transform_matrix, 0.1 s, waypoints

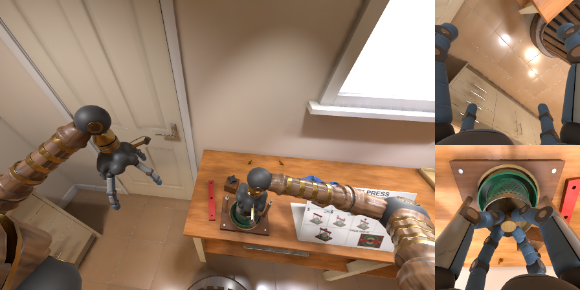R 485 -92 989, 14 1 -99, 71 70 11, 25, tips 0 -21 179, 23 0 180, 0 24 179, -21 0 180. L 444 386 1194, 0 0 -100, 0 -100 0, 195, tips 0 110 179, 110 0 179, 0 -110 179, -110 0 179. Base. Camera 117 11 1749, 70 8 -71, 11 -99 0
right matrix: -0.692 0.709 0.137 0.485 0.716 0.698 0.010 -0.092 -0.089 0.105 -0.990 0.989; gripper: 0.025; thumb: 0.000 -0.021 0.179; index: 0.023 0.000 0.180; middle: 0.000 0.024 0.179; ring: -0.021 0.000 0.180
left matrix: 1.000 0.000 -0.002 0.444 0.000 -1.000 -0.002 0.386 -0.002 0.002 -1.000 1.194; gripper: 0.195; thumb: 0.000 0.110 0.179; index: 0.110 0.000 0.179; middle: 0.000 -0.110 0.179; ring: -0.110 0.000 0.179
base: 0.000 0.000 0.000

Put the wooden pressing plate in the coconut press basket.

right matrix: -0.692 0.709 0.138 0.486 0.716 0.698 0.010 -0.092 -0.089 0.106 -0.990 0.992; gripper: 0.026; thumb: 0.000 -0.022 0.178; index: 0.023 0.000 0.178; middle: 0.000 0.025 0.178; ring: -0.021 0.000 0.178
left matrix: 1.000 0.000 -0.001 0.444 0.000 -1.000 -0.001 0.386 -0.001 0.001 -1.000 1.194
